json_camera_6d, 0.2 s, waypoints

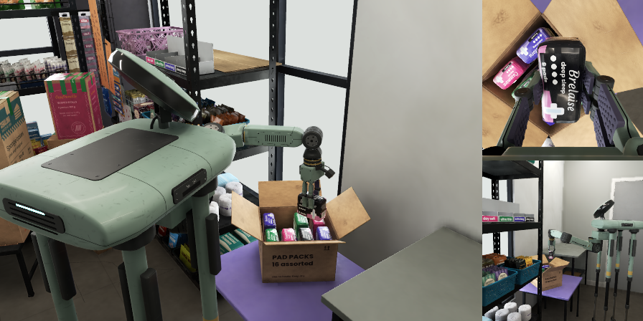R 265 148 1476, 6 93 37, -66 31 -68, 45. Base. Camera 1641, -2 -92 -40
{"arm": {"position": [0.265, 0.148, 1.476], "rotation": [0.750, 0.200, -0.631, -0.659, 0.313, -0.684], "gripper": 0.045}, "base": [0.000, 0.000, 0.000]}

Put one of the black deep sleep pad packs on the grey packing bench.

{"arm": {"position": [0.281, 0.160, 1.446], "rotation": [0.848, 0.145, -0.510, -0.526, 0.350, -0.775], "gripper": 0.044}, "base": [0.000, 0.000, 0.000]}
